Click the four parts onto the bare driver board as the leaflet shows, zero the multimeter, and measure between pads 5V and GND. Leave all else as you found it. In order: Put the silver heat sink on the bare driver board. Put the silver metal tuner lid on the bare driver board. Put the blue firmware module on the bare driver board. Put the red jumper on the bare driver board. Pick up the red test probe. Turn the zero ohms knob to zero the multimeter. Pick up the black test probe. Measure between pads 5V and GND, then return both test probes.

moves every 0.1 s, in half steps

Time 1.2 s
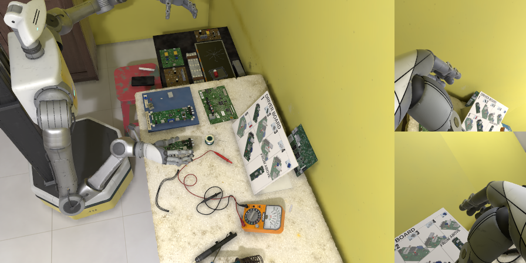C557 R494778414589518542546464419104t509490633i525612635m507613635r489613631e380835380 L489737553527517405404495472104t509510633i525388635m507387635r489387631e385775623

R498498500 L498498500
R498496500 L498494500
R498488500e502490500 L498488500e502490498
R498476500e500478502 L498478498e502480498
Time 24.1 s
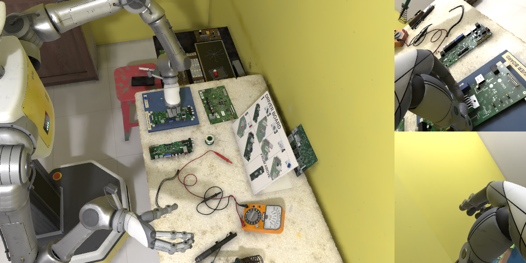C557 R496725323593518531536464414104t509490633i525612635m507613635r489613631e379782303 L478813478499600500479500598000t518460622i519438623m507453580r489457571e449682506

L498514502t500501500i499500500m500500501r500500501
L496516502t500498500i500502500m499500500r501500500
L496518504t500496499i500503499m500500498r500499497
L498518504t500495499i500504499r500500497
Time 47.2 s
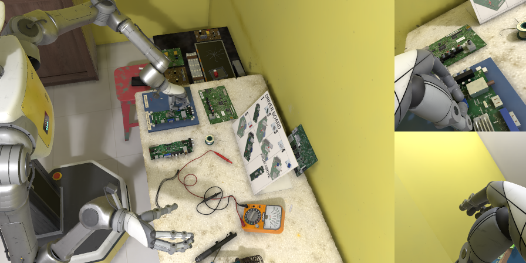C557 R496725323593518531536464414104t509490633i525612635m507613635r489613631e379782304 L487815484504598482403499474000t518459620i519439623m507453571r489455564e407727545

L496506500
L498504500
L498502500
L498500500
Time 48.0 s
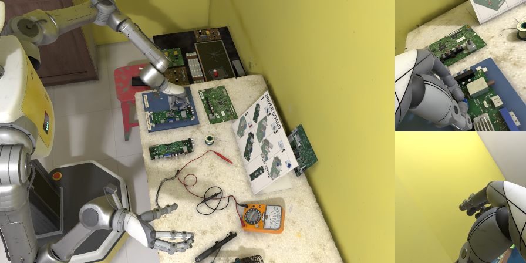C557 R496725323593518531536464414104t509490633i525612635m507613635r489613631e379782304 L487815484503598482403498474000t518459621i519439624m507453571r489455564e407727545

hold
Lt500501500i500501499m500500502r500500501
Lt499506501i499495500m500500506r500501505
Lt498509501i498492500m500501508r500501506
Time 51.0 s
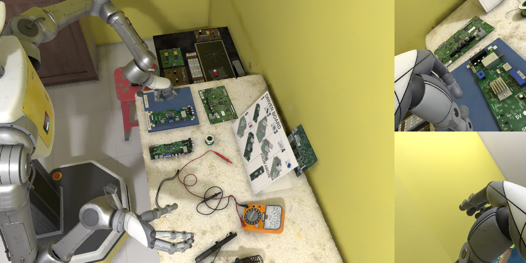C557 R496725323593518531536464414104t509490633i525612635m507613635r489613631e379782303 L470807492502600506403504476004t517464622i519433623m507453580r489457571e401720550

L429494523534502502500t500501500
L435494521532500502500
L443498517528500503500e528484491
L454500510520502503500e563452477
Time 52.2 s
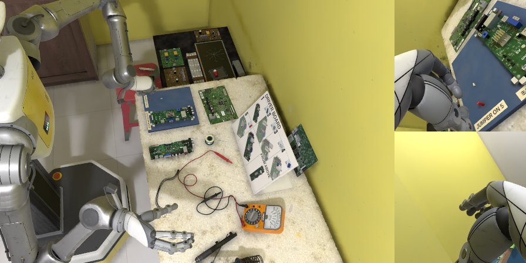C557 R496725323593518531536464414104t509490633i525612635m507613635r489613631e379782303 L451806499501593535403509479005t517465622i519433624m507453580r489457571e413709546

L504518504500498500500e525494483
L508526504e541486474
L510530504e545486470
L508530506e542492466
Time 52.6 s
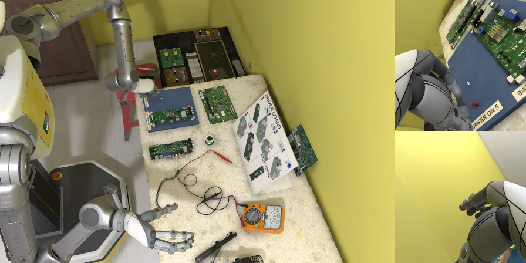C557 R496725323593519531536464414104t509490633i525612635m507613635r489613631e379782304 L453812500500594535403509478005t517465622i519433624m507453580r489457571e421707541

L504526504e539492468
L502520500e533494472
L500512500e523496479
L498508500500498500500e513500487
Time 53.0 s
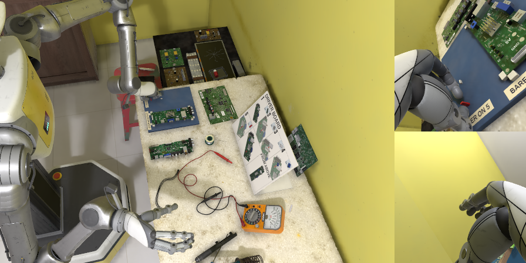C557 R496725323593519531536464414104t509490633i525612635m507613635r489613631e379782303 L454817501500594535403508478005t517465622i519433624m507453580r489457571e427706535

Le508498494
L498500500
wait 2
Lt500499500i500501500
Lt501496500i500505500
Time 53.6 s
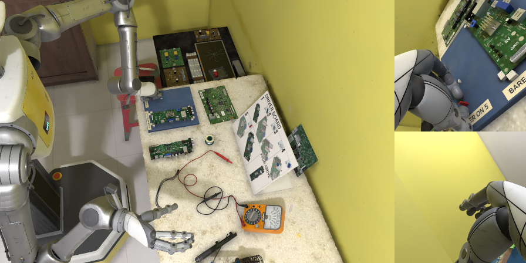C557 R496725323593518531536464414104t509490633i525612635m507613635r489613631e379782304 L454817500500594535403508478005t517465622i519434624m507453580r489457571e428706534

Lt501495500i500505500
Lt501495500i501506500
Lt501495500i501506500
Lt501495500i501506499
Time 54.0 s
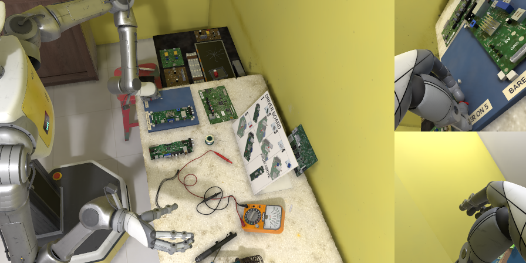C557 R496725323593518531536464414104t509490633i525612635m507613635r489613631e379782304 L454817501500594535403508478000t518459622i519440624m507453580r489457571e428706534

Lt501495500
Lt500498499i500503498r500500499
Lt500496498i500505497m500500497r500500497
Lt500496498i501505497
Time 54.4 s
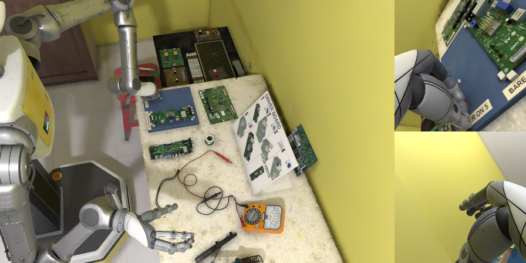C557 R496725323593518531536464414104t509490633i525612635m507613635r489613631e379782304 L454817501500594535403508478000t518457622i519442624m507453579r489456570e428706534

Lt500495498i501506498m500500496r500500497
Lt500495498i501505498m500500497r500500497
L498496500t500495498m500500497r500500497
L498492500t500495498m500500497r500500497
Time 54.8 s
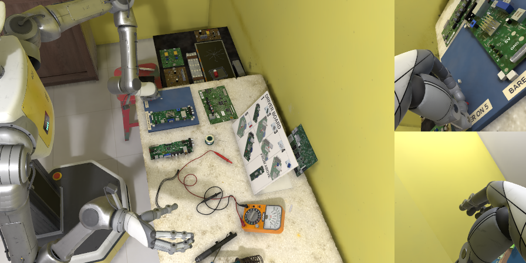C557 R496725323593518531536464414104t509490633i525612635m507613635r489613631e379782304 L454817501500594535403508478000t518457622i520443624m507453575r489456566e428706535

L500484496
L504474492t500495498m500500497r500499498
L511468475
L520468457
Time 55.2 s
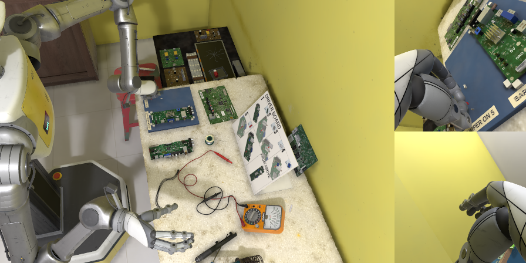C557 R496725323593518531536464414104t509490633i525612635m507613635r489613631e379782304 L455812498500594535403509478000t518457622i520443624m507453571r489456563e430703534

L527478441t500495498m500499498r500499498
L535492430
L531504434
L524510451
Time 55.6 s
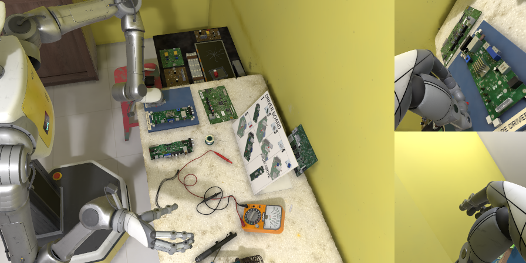C557 R496725323593519531536464414104t509490633i525612635m507613635r489613631e379782304 L462810484500593536403508478000t518457622i520443624m507452569r489455562e438705524

L513512471
L503510488
hold
L498502500
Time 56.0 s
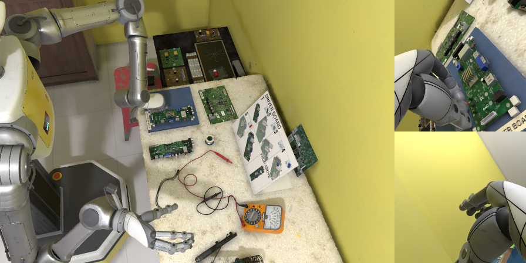C557 R496725323593518531536464414104t509490633i525612635m507613635r489613631e379782304 L464813480500593536403508478000t518457622i520443624m507452569r489455561e440708521

L498500500
hold
hold
hold
L498500500498500500500
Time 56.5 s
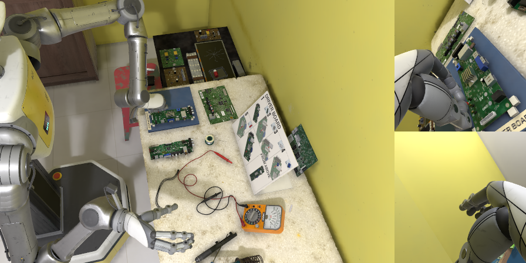C557 R496725323593518531536464414104t509490633i525612635m507613635r489613631e379782304 L464813480500594535403508478000t518457622i520443624m507452569r489455561e440708521

L498500500496498498500
L498500502496494498500
L498500502496494498500
hold
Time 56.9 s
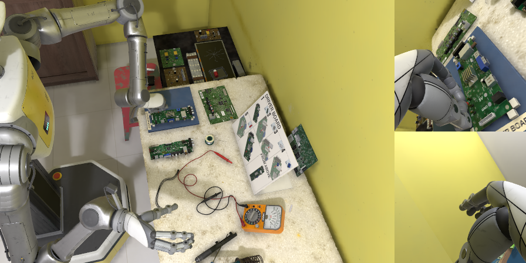C557 R496725323593518531536464414104t509490633i525612635m507613635r489613631e379782304 L464813480500595533404509474000t518457622i520443624m507452569r489455561e439708522

L498504500498498500500
L498506500
L498506500
hold
